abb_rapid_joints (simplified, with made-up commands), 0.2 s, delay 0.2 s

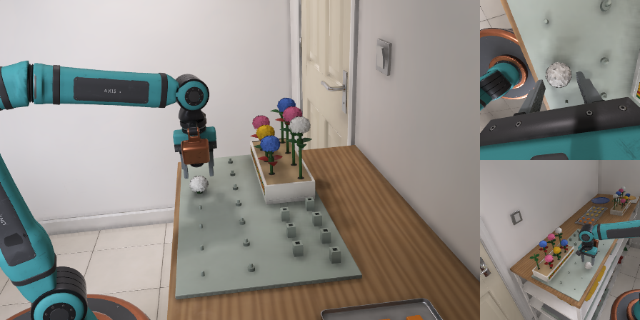R joints -17 -16 118 0 78 104, 465 124 72, 0 0 -100, 100 7 0, 58. Camera 572 -1054 595, 1 92 -39, 100 -3 -7
MoveAbsJ [-17.2,-16.4,118.1,-0.2,78.4,103.5], v10, fine, tool0;
g_MoveTo 57.7;

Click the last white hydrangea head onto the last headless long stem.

MoveAbsJ [-17.2,-16.2,121.7,-0.2,74.5,103.5], v100, fine, tool0;
